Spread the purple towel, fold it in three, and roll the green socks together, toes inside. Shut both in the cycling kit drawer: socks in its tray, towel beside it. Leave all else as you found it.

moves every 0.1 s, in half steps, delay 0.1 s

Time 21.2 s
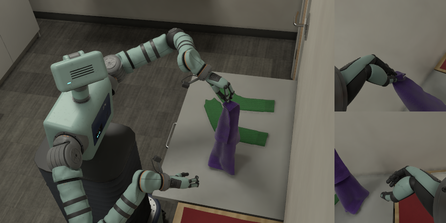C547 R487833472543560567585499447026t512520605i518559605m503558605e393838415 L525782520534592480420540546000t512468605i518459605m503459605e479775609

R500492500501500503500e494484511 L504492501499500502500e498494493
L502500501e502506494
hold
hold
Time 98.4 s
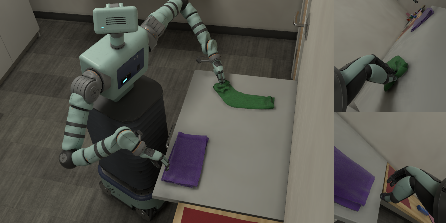C547 R457857502527595487586470458030t513518605i518561605m503561605e357852517 L531883649516590459467544584000t513466605i519457606m503460605e484811735

Le520476490
Le523472489
Le529472483
L501490496508498503500e527466482
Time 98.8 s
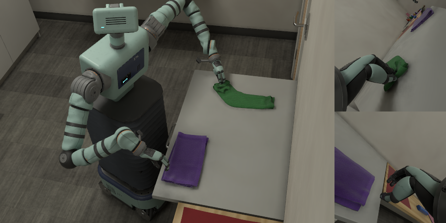C547 R457857502527595487586470458030t513518605i518561605m503561605e357852517 L531883649516590459467544584000t513466605i519456606m503459606e489805733

L506476489521496507500e517464487
L506464481533492515500
L508456475542490521500
L510460470543486521500e534486474
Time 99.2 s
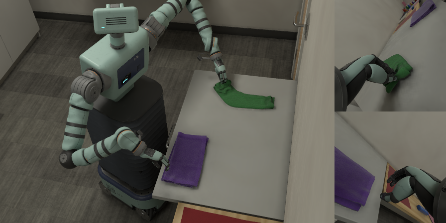C547 R457857502527595487586470458030t513518605i518561605m503561605e357852517 L533877646507598481460520589000t513466605i518457606m503460605e494797729

L516470465540482520500e552494459
L523478463535478520500e553530461
Re500498500 L527482458535474522500e556568454
L528484450537474523500e568582432
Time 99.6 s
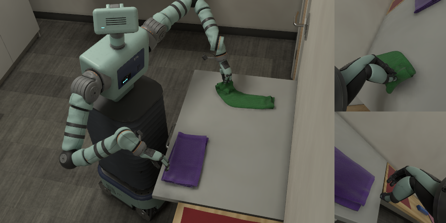C547 R457857502527595487586470458030t513518605i518561605m503561605e357852517 L536873640493600506446491584000t513466605i519457606m503460605e502799723

L529492445538472526500
L530504443535470527500
L533518441532470530500
L532530443530470529500
